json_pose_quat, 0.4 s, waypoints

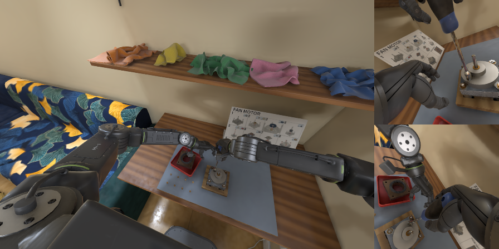R 467 -16 253, -4 2 -100, 90 44 -2, 39, tips 13 12 104, 20 65 105, 5 64 105, -8 34 52, -18 33 47. L 517 37 127, -8 -32 -94, -58 78 -22, 49, tips 13 -8 104, 20 -70 106, 5 -70 105, -8 -34 55, -18 -33 50. Base. Camera 131 27 753, 66 23 -71, 33 -94 0
{"right": {"position": [0.467, -0.016, 0.253], "rotation": [0.021, -0.531, -0.847, 0.000], "gripper": 0.039, "thumb": [0.013, 0.012, 0.104], "index": [0.020, 0.065, 0.105], "middle": [0.005, 0.064, 0.105], "ring": [-0.008, 0.034, 0.052], "little": [-0.018, 0.033, 0.047]}, "left": {"position": [0.517, 0.037, 0.127], "rotation": [0.086, 0.296, -0.940, 0.144], "gripper": 0.049, "thumb": [0.013, -0.008, 0.104], "index": [0.020, -0.070, 0.106], "middle": [0.005, -0.070, 0.105], "ring": [-0.008, -0.034, 0.055], "little": [-0.018, -0.033, 0.050]}, "base": [0.000, 0.000, 0.000]}

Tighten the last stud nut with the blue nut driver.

{"right": {"position": [0.465, -0.015, 0.257], "rotation": [0.002, -0.531, -0.847, 0.002], "gripper": 0.038, "thumb": [0.012, 0.014, 0.105], "ring": [-0.008, 0.034, 0.056], "little": [-0.018, 0.032, 0.050]}, "left": {"gripper": 0.050, "thumb": [0.013, -0.009, 0.105]}}
